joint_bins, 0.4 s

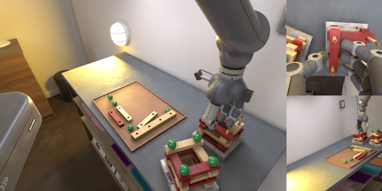R joints -19 47 -9 91 -2 48 -33, 656 133 128, 2 1 -100, 90 44 2, 25, tips 0 -25 176, 30 23 178, 0 23 178, -30 23 178. Torso joints 848. Base. Camera 366 -195 531, 12 79 -60, 98 -20 -6

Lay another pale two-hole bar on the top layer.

115 107 126 145 123 135 138 41 128 128 128 128 128 128 128 128 128 128 128 128 128 128 128 128
